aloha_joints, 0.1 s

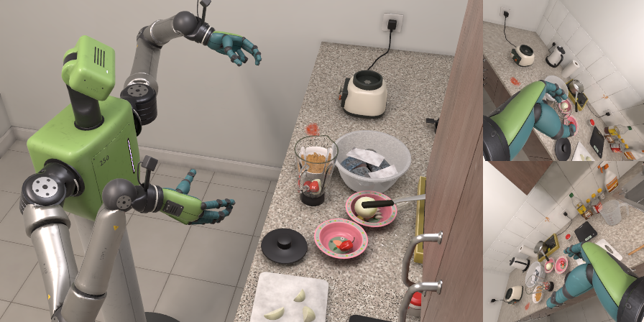R joints 66 42 -17 122 77 -86 112, 485 -118 439, 11 95 -29, 92 -21 -32, 96, tips 15 -12 123, 21 106 124, 4 106 125, -13 107 122, -28 104 102. L joints 86 118 -34 138 94 -68 129, 343 391 464, 81 -49 -32, -43 -87 25, 56, tips 15 -11 124, 24 -81 126, 6 -83 125, -10 -40 66, -21 -39 60. Camera 998 -985 1388, -34 68 -65, 90 43 -2
[1.500, 2.057, -0.585, 2.407, 1.640, -1.185, 2.248, 0.59, 0.015, -0.011, 0.124, 0.024, -0.081, 0.126, 0.006, -0.083, 0.125, -0.010, -0.040, 0.066, -0.021, -0.039, 0.060, 1.145, 0.730, -0.305, 2.124, 1.349, -1.492, 1.961, 1.00, 0.015, -0.012, 0.123, 0.021, 0.106, 0.124, 0.004, 0.106, 0.125, -0.013, 0.107, 0.122, -0.028, 0.104, 0.102]

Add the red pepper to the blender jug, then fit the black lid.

[1.367, 1.904, -0.560, 2.420, 1.447, -1.217, 2.390, 0.38, 0.016, -0.022, 0.123, 0.023, -0.076, 0.125, 0.006, -0.077, 0.124, -0.010, -0.040, 0.065, -0.021, -0.039, 0.058, 1.145, 0.730, -0.304, 2.123, 1.350, -1.492, 1.960, 1.00, 0.015, -0.012, 0.123, 0.021, 0.106, 0.124, 0.004, 0.106, 0.125, -0.013, 0.107, 0.122, -0.028, 0.104, 0.102]
